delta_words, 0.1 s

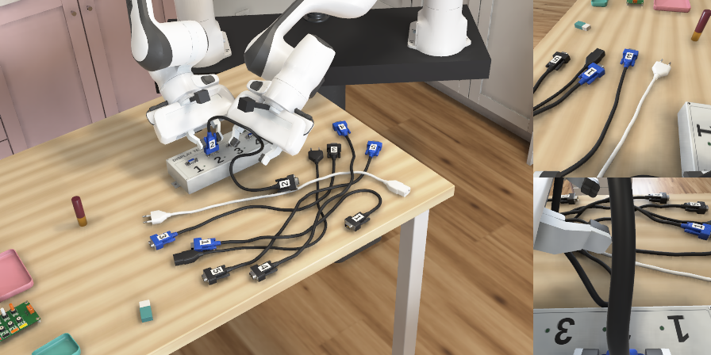R -191 974 1359, 46 55 -70, -84 1 -55, 30. L -94 941 1268, -59 56 -58, -70 0 72, 80. Camera 1852, -4 63 78, 100 6 0

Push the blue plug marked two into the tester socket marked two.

R up 1 open 10 L right 0 tipaway 0
